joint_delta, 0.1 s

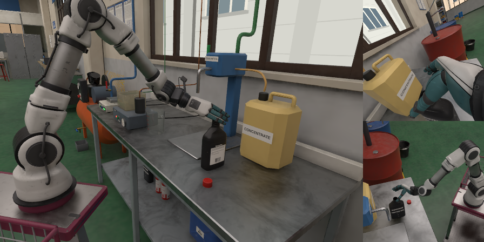R joints 41 19 -2 120 69 -41 28, 656 -621 256, 61 -60 -52, -70 -71 0, 96, tips 15 -12 123, 21 105 124, 4 106 125, -13 106 122. Camera -250 -627 508, 94 16 -31, 18 -98 3

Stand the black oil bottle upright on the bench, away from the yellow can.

R499515500502489495515496t500505501i500493501m500495500r500495500
